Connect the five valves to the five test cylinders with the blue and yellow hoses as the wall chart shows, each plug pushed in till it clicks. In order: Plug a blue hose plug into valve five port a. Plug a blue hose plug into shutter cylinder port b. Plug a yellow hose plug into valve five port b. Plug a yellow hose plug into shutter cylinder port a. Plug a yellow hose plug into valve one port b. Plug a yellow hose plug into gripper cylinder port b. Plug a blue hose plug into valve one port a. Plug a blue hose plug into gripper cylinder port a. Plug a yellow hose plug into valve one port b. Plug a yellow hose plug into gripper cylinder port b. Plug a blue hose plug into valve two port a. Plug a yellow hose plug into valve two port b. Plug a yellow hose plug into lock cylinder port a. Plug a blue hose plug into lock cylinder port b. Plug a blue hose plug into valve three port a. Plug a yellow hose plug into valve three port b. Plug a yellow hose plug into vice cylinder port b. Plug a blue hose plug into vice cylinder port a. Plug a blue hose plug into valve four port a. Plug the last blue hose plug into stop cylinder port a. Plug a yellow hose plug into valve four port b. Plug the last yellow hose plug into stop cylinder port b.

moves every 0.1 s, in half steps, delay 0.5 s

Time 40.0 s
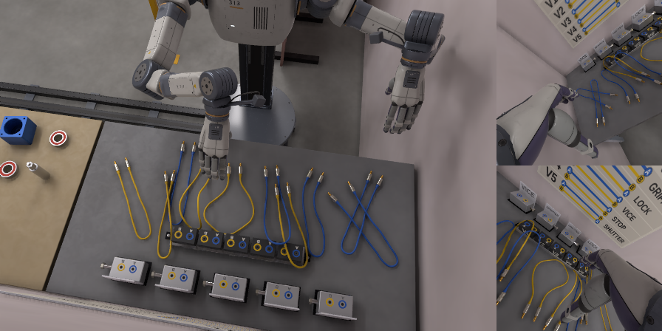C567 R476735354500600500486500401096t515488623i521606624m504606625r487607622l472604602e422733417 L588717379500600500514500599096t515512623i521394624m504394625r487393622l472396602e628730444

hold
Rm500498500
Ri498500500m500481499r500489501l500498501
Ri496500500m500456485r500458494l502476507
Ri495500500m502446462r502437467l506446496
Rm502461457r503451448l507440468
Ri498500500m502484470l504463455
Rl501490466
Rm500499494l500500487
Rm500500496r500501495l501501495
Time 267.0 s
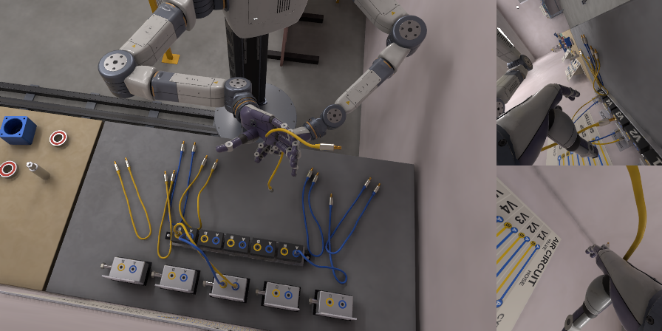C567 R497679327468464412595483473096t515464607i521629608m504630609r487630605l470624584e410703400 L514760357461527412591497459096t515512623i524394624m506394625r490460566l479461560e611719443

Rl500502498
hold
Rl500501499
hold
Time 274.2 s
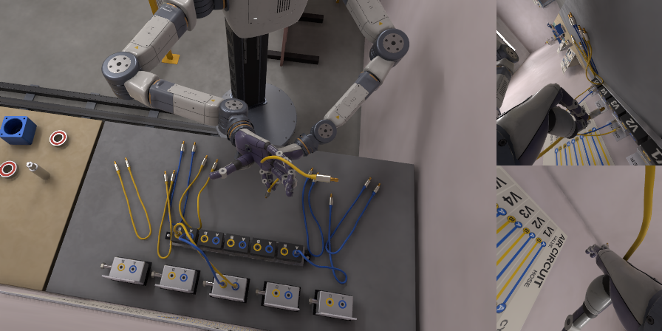C567 R494678311468464412595483473096t515464607i521629608m504630609r487630605l470624584e413703398 L510763343468521408594495467000t515464625i523455624m507449626r490459561l478460556e600726437

R499486498
R499486498l500500499
R500488500
R500488500l499500500
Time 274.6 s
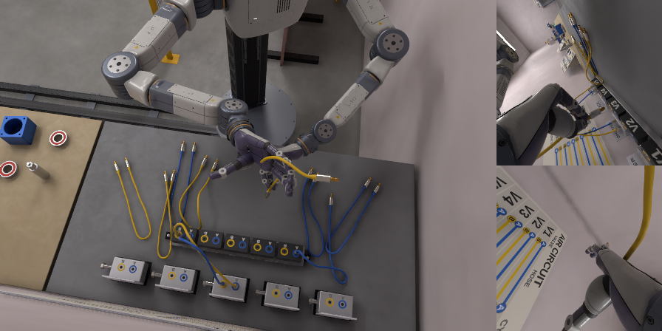C567 R494677311468464412595483473096t515464607i521629608m504630609r487630605l470624584e413703398 L510763343468521408594495467000t515464625i523455624m507449626r490459561l478460556e600726437

R498488501l500500501
R497486499l500499502
R497486499l501497503
R499486498
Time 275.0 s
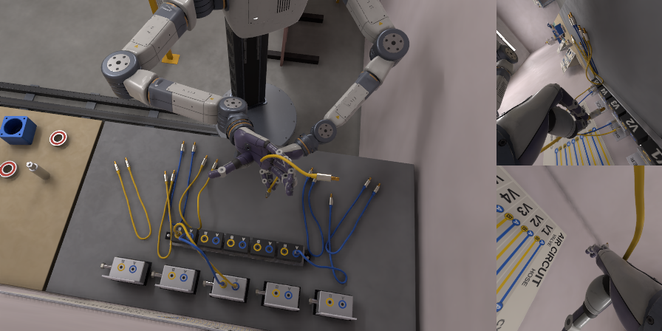C567 R494675311468464412595483473096t515464607i521629608m504630609r487630605l470624584e413702398 L510763343468521408594495467000t515464625i523455624m507449626r490459561l478460556e600726437

R499486498l501498502
R499486498l501498503
R499484498
R499484498l500499501 Lr500500501l501500501
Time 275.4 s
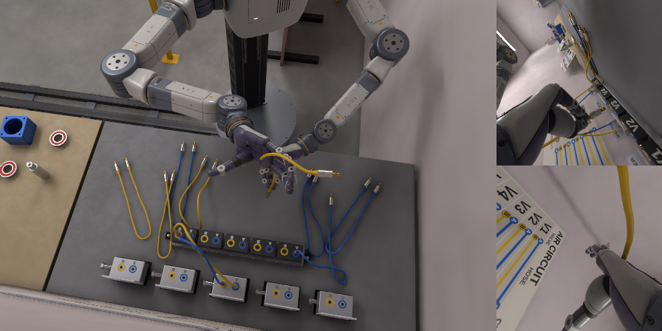C567 R494672311468464412595483473096t515464607i521629608m504630609r487630605l469624585e413701398 L510763343468521408594495467000t515464625i523456624m507449626r490459561l478460556e600726437

R496484498l500500499
R496482498l499502498
R496482498l499502498
R500504500502500499500 L500500500500500500500t503490497
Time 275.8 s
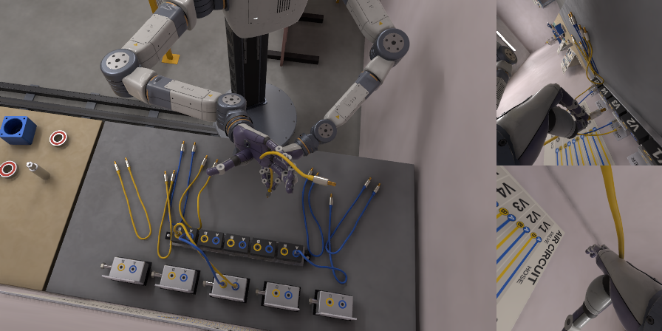C567 R493670311468463412595483473096t515464607i521629608m504630609r487630605l471621588e413700398 L510762343468521407594495467000t515464625i523456624m506449626r490459561l478460556e600726437

Rl500501499 Lt504488497i500501500m499506497
Lt504487497
Lt503487496m499507496
Rl500500499 Lt503486495i499502499m499508496r499500499l500500499
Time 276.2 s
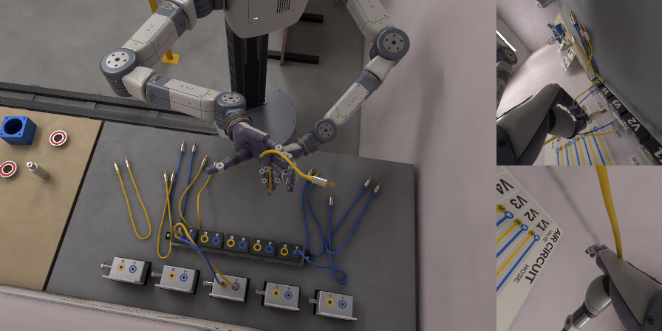C567 R493668310469462413595483473096t515464607i521629608m504630609r487630605l471621588e413699398 L510761343468520407594495467000t512464624i522457623m507449626r491459562l479460557e600726437

Lt503484495
Rl499501498 Lt504483494i499503499m499509495
R500500500503500498500 Lt504482494
R499496498 Lt504483494i498504498m500508496r500500499l500500499
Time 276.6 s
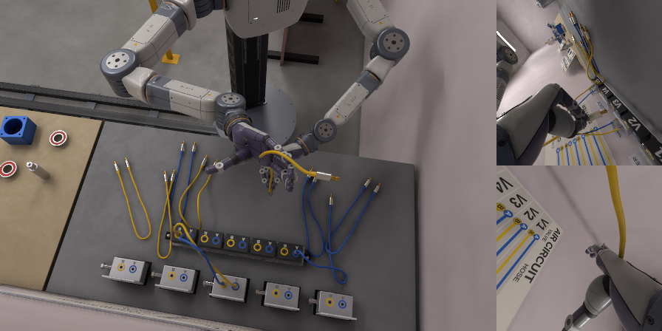C567 R493668310469462413595483473096t515464607i521629608m504630609r487630605l470623587e413700398 L510761343468520407594495467000t513463624i522457623m506449626r491459562l479460557e600726437

R499492498503500498500l500499501 Lt504483493i497506497m500507496
R499490498l500501500 Lt504483493i497507497m500508496
R500492500 Lt504482492i498505497m500507495r500499499
R500492500 Lt504481492i498506497m500508495
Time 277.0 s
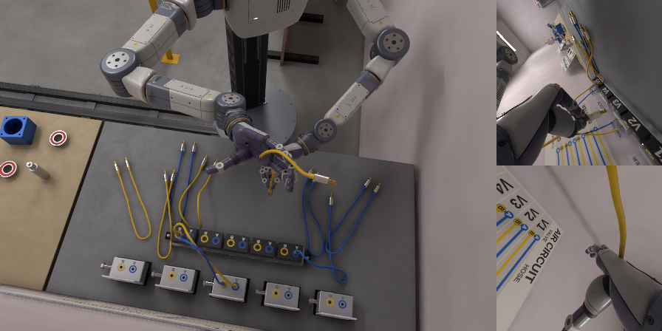C567 R493668311469462413595483473096t515464607i521629608m504630609r487630605l470622586e413700398 L510761343468520407594495467000t512461624i522457623m505451625r490459561l479460556e600726437

R500490500 L500500500t504480491i499506496m499509494l501499499
R500490500 Lt505479491i499506497
R500490500 Lt505478490i498506496r500500499
R499490498 Lt506478490
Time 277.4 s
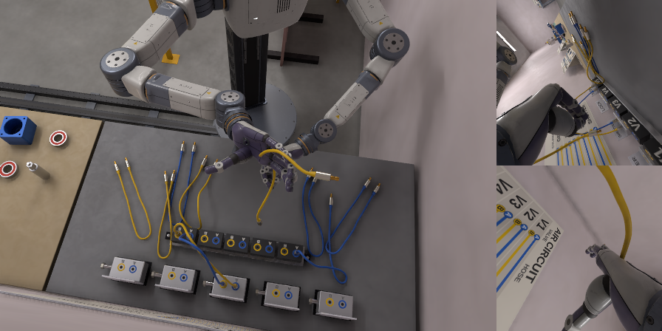C567 R493667310468464412595482473096t515464607i521629608m504630609r487630605l470623585e413699398 L510761343468520407594495467000t513459623i522454624m505452625r490459561l478460555e600726437

R499490498 Lt506477489i498506496m503509494l500500499
R499490498 Lt506477489i498508495
R500490500r500500501 Lt506477489m503510494
R500490500 Lt507476488i499512494r500499499
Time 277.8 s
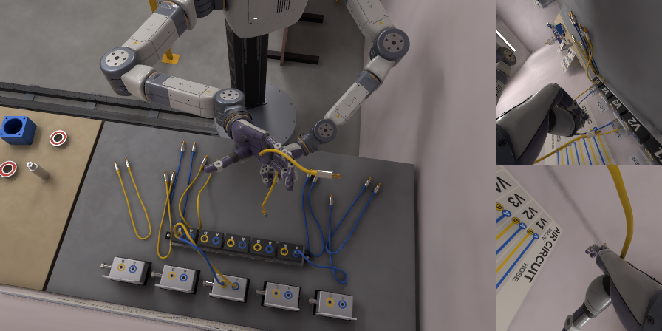C567 R493665310468464412595482473096t515464607i521629608m504630609r487630605l470624585e414698398 L510761343468520407594495467000t512458623i522456623m502453624r490458560l479459554e600726437

R499490498 Lt508475488m503512493
R499490498 Lt508474487i501514494m502513492l500500499
R497490499 Lt507474486i499514493m501514491r500500499
R498490501 Lm500515491
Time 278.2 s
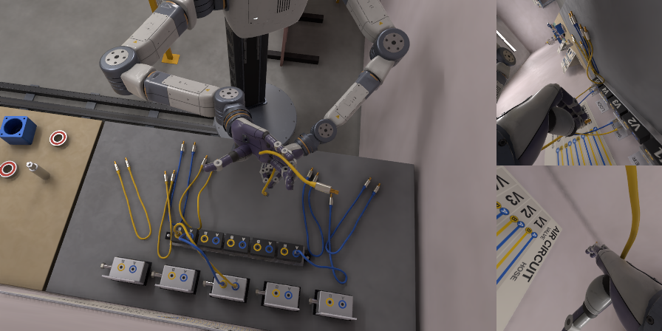C567 R493663310468464412595482473096t515464607i521629608m504630609r488630605l470624585e414697398 L510761343468520407594495467000t512456622i520453624m502452624r490458559l478459553e600726437

R498490501r499500499 Lt506473484i497515492m498516490
R500490500 Lt506472484l501499499
R499490498 Lt506472483m498517489r500499499
R499490498 Lt506471483
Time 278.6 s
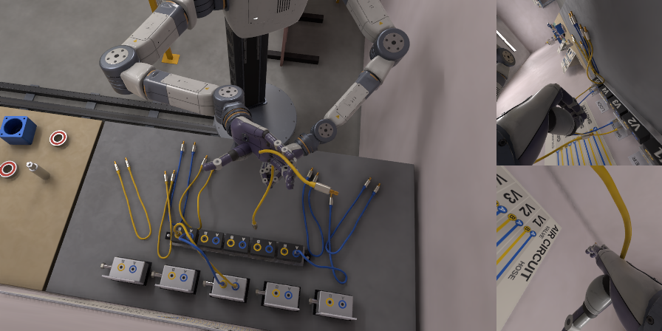C567 R493661310468465412595482473096t515464607i521629608m504630609r488630606l470624585e414696398 L510761343468520407594495467000t512455622i521452624m505451625r490458558l478459553e600726437

R499490498 Lt506471482i495514492
R500490500 Lt506470481m498518488
R500490500r500500501 Li495515492
R499490498 Lr500500499l500500499
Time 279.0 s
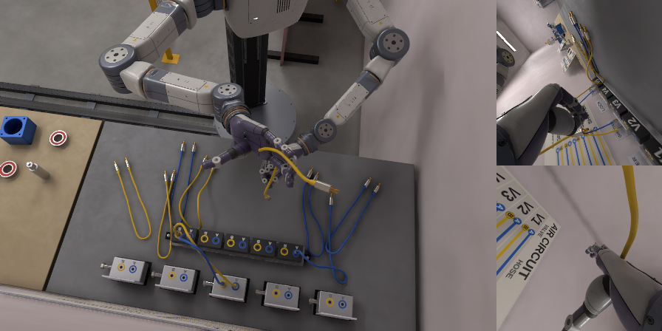C567 R492659310468464412595482473096t515464607i521629608m504630609r488630605l470624585e414695398 L510761343468520407594495467000t514454622i523454624m506450625r490458558l478459552e600726437

R499490498
R497490499
R498490501
R500490500r500500499
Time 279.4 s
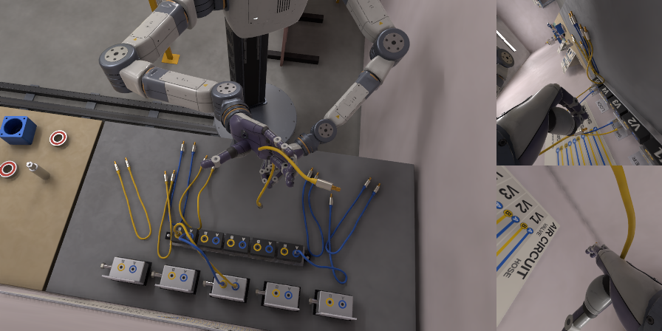C567 R492657309468464412595482473096t515464607i521629608m504630609r487630605l470624585e415695398 L510761343468520407594495467000t514453621i522453624m506450625r490457557l479458551e600726437

R500490500
R499490498
R499490498
R499490498
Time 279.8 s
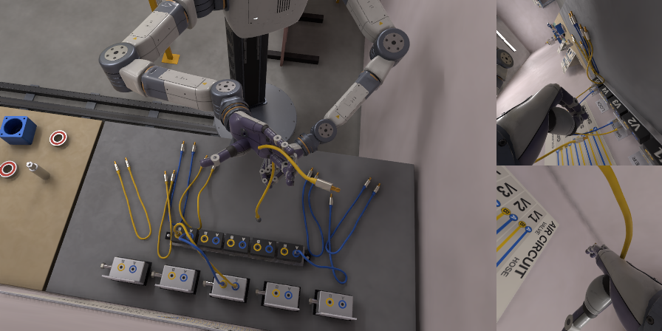C567 R492655309468464412595482473096t515464607i521629608m504630609r488630606l470624585e415694398 L510761343468520407594495467000t514453621i522454624m505451625r490457556l478458551e600726437

R500490500e499488503
R500490500
R500490500r499500501
R499490498
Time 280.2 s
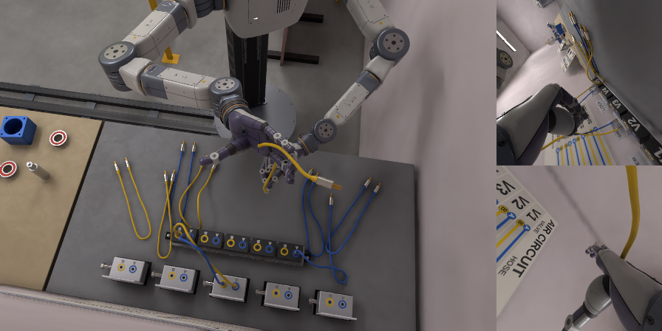C567 R492653309468465412595482473096t515464607i521629608m504630609r488630605l470624585e415693398 L510761343468520407594495467000t514453621i522454624m505451625r490457556l478458551e600726437

R499490498
R500490500
R500490500
Rr500500499
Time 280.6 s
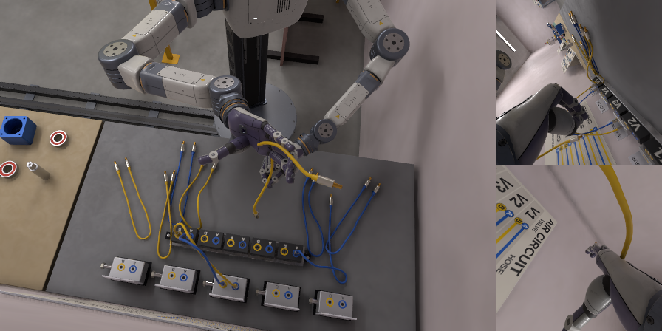C567 R492651309468464412595482473096t515464607i521629608m504630609r488630605l470624585e415691398 L510761343468520407594495467000t514453621i522454624m505451625r490457556l478458551e600726437

hold
R500500500
hold
hold
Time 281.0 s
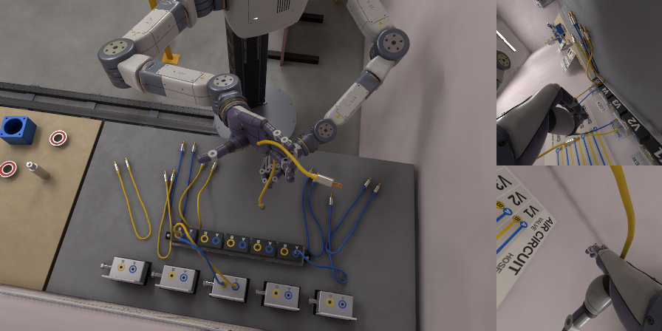C567 R492649309468464412595482473096t515464607i521629608m504630609r487630606l470624585e416690398 L510762343468520407594495467000t514453621i522454624m505451625r490457556l478458551e600726437

hold
L504494514t506474485i496513493m499515490l500500501
L511490529t503493496i500499499m500501496r499500503l500500503
Rr500500501 L516482544t501518503i501481502m501483500r500502508l501502507
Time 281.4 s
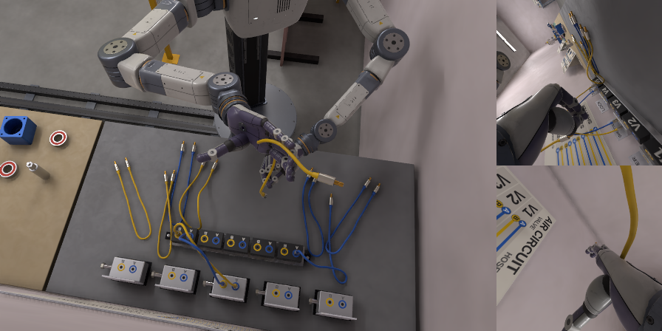C567 R492649309468464412595482473096t515464607i521629608m504630609r488630605l470624585e416690399 L510761343468520407594495467000t514453621i522454624m505451625r490457556l478458551e600726437

R501500502 L520478556t501529504i501474502m501477502r500502505l500502505
R501506506 L522476562t501527504m501480502r500501503
R503514512 L522476562i500488500r500500502l500500502
R504526518 L517478555
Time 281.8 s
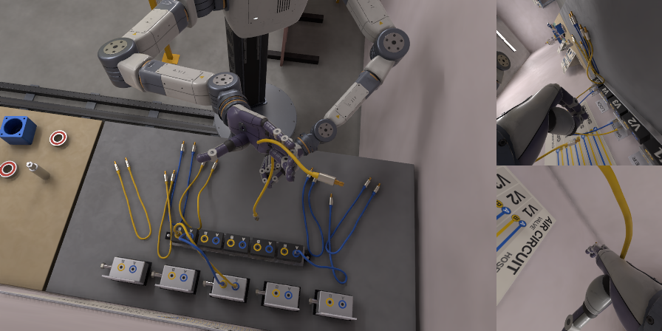C567 R492649308468464412595482473096t515464607i521629608m504630609r488630605l470624585e416690399 L510761344468520407594495467000t514453621i523454624m506450625r490457556l478458551e600726438

R505534523r500500499 L517482546r500500502
R507546531 L512488535r500500502l500500501
R509554537 L509490525
R512560542 L504494514r500501501
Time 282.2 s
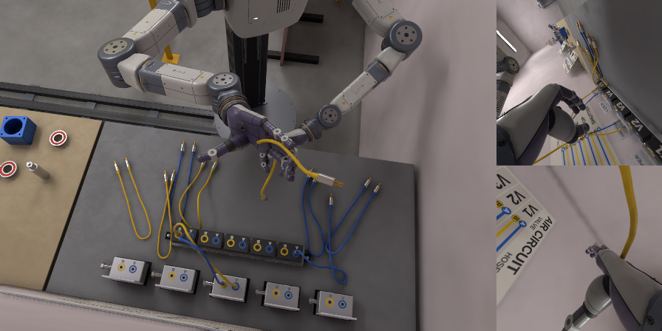C567 R492649309468464412595482473096t515464607i521629608m504630609r488630606l470624585e415690399 L514757354468520407594495467033t515477625i524430626m507429626r490459562l478460557e610724443

R513562544e490520504 Ll501501501
R512560542r499500500
R510552536
R507546531
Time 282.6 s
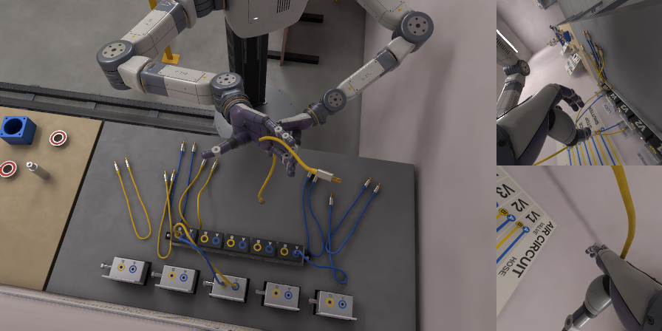C567 R493656314468464412595482473096t515464607i521629608m504630609r488629605l470624585e413693399 L517753364468520407594495467041t515481625i524425626m507425626r490459565l478460559e618721449

R507538526r499501501
R506530522
R506524517
R503518512
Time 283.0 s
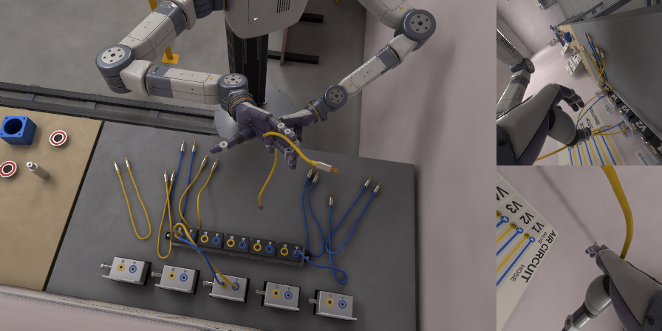C567 R495667321468464412595482473096t515464607i521629608m504630609r488630605l470624585e411698400 L518753366468520407594495467041t515481625i524425626m507425626r490460566l479461560e619721450

R501510506r500499500
R499504503
hold
Rr500500499
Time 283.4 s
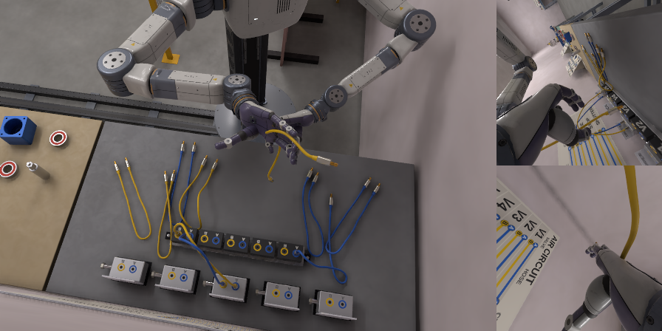C567 R497676328468464412595482473096t515464607i521629608m504630609r487631606l470624585e410702400 L518753366468520407594495467041t515481625i524425626m507425626r490460566l479461560e619721450

hold
hold
Lt515493500i500490500m500495501r500500501
Lt540474493i502465495m500474503r499500517l500501504
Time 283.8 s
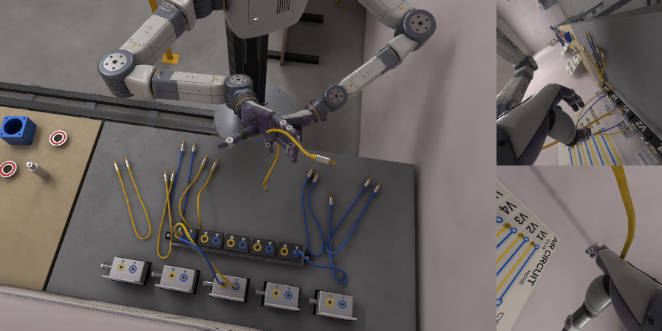C567 R497679330468464412595482473096t515464607i521629608m504630609r487630606l470624585e410703400 L518753366468520407594495467041t515481625i524425626m507425626r490460566l479461560e619721450

Lt550453477i502444482m499451497r496473548l496492529
Lt535439461i502449475m498438482r493421545l487458544
Lt501439455i501469478m498450473r494403513l478424523
Lt485460471i500487488r496427482l485427494
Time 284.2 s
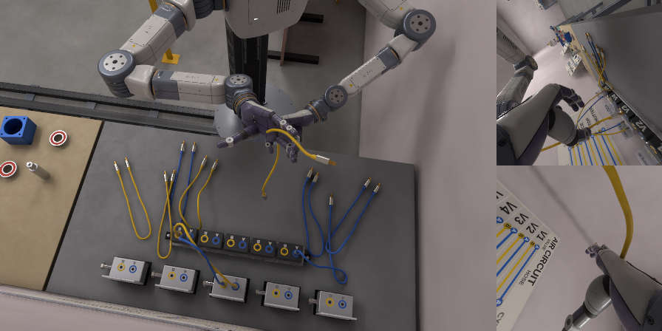C567 R497679330468464412595482473096t515464607i521629608m504630609r488630605l470624585e410703400 L518753366468520407594495467041t515481625i524425626m507425626r490460566l479461560e619721450

Lt490484488i500497496m499493494r500474486l494465487
Lt496497498i499508506m499504504r500496497l499489491
Lt502502502i498530514m500522515r501511508l500500499
Lt502503503i497547509m500546514r502532512l504515507
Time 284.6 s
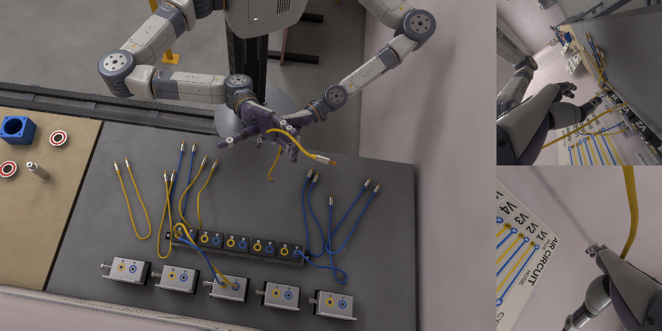C567 R497679330468464412595482473096t515464607i521629608m504630609r488630605l470624585e410703400 L518753366468520407594495467049t570436603i526370610m506374623r486430617l474451593e619721450

Rr500501500 Lt502504504i498544499m500554502r503549505l508536508
Li499529492m500541493r503545495l508540500
Lt504503501r501525492l505528495
Lm500506497
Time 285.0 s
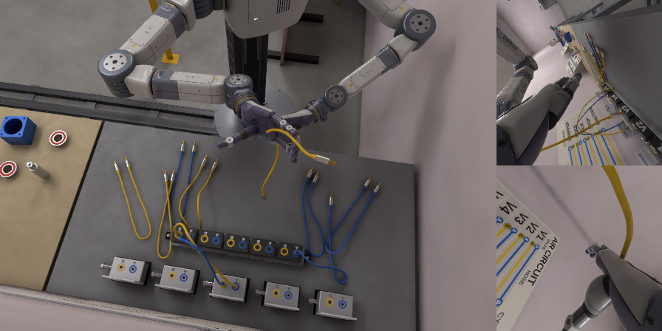C567 R497679330468464412595482473096t515464607i521629608m504630609r488630605l470624585e410703400 L518753366468520407594495467028t559398575i526361601m504350606r483361603l458383591e619721450

Rr499500500 Lt503502501r500503498l501506497
hold
Rr499499501
hold
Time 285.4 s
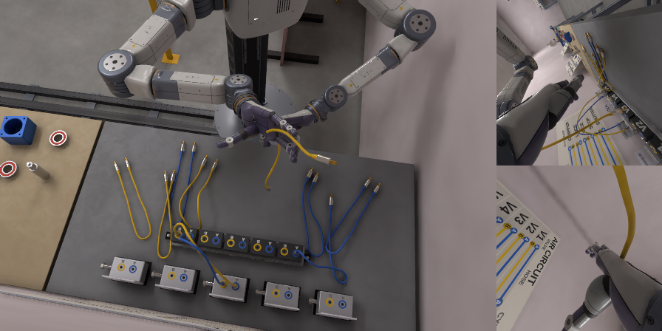C567 R497679330468464412595482473096t515464607i521629608m504630609r488631605l470624585e410703400 L518753366468520407594495467000t561402579i523415607m504409615r486412611l466417597e619721450

hold
hold
hold
Rr500500499 L495504491
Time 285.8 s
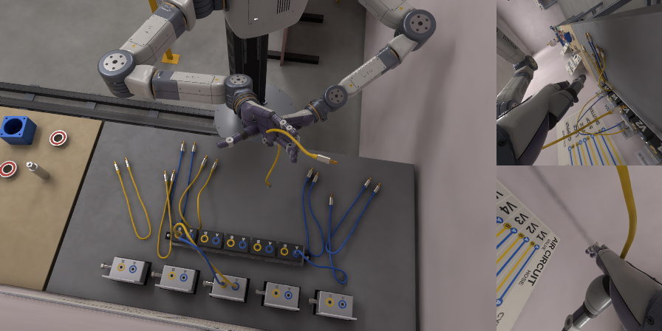C567 R497679330468464412595482473096t515464607i521629608m504630609r487631605l470624585e410703400 L518753366468520407594495467000t565404580i523419605m504416612r487421606l469431592e619721450

L488508481500498500500
L484514470498496501500
L481516462498494501500
L480518452497492502500
